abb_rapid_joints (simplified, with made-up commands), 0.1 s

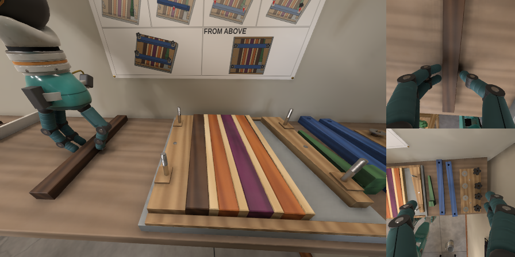R joints 73 93 -42 114 -82 90 -54, 435 -354 254, 25 3 -97, 10 -99 0, 126, tips 0 -75 146, 12 74 147, -12 74 147. L joints 111 73 -124 120 -89 52 -21, 380 277 27, 0 3 -100, 11 -99 -2, 34, tips 0 26 146, 12 -25 147, -12 -25 147. Torso joints 477. Base. Head 9 33. Camera 196 13 210, 83 13 -55, 15 -99 0
T_ROB_R: MoveAbsJ [73.1,93.5,-42.0,113.7,-81.6,89.9,-54.2], v10, fine, tool0;
T_ROB_R: g_MoveTo 126.1;
T_ROB_R: Set_thumb [0.0,-75.0,145.5];
T_ROB_R: Set_index [11.5,73.7,146.7];
T_ROB_R: Set_middle [-11.5,73.7,146.7];
T_ROB_L: MoveAbsJ [110.5,73.4,-123.6,120.5,-89.4,52.0,-20.7], v10, fine, tool0;
T_ROB_L: g_MoveTo 34.4;
T_ROB_L: Set_thumb [0.0,26.2,145.5];
T_ROB_L: Set_index [11.5,-25.4,146.8];
T_ROB_L: Set_middle [-11.5,-25.2,146.9];
Set_torso [477.3];
Set_base [0.0,0.0,0.0];
Set_head [8.6,33.2];

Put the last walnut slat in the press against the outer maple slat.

T_ROB_R: Set_thumb [0.0,-74.9,145.6];
T_ROB_R: Set_index [11.5,73.6,146.8];
T_ROB_R: Set_middle [-11.5,73.6,146.8];
T_ROB_L: MoveAbsJ [109.9,73.1,-123.6,120.3,-90.2,51.5,-20.3], v40, fine, tool0;
T_ROB_L: g_MoveTo 34.1;
T_ROB_L: Set_thumb [0.0,25.8,145.5];
T_ROB_L: Set_index [11.5,-24.8,146.9];
T_ROB_L: Set_middle [-11.5,-24.8,147.0];
Set_base [0.0,0.1,0.0];
Set_head [8.6,33.1];
